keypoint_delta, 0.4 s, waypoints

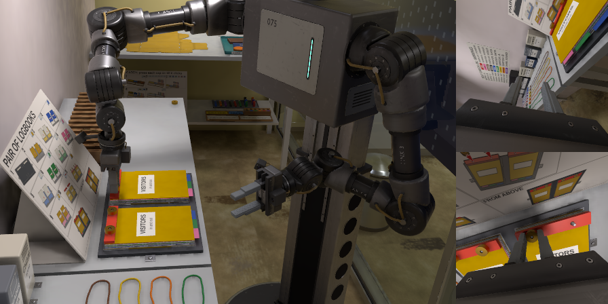R -271 715 1168, 0 100 0, -5 0 100, 23. L 52 647 995, -82 10 -57, 8 100 5, 40. Base. Camera 1616, 2 46 89, 100 -5 0

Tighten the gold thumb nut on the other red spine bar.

R500500500499500483499500517 L500500500500500500500500500 B500500500
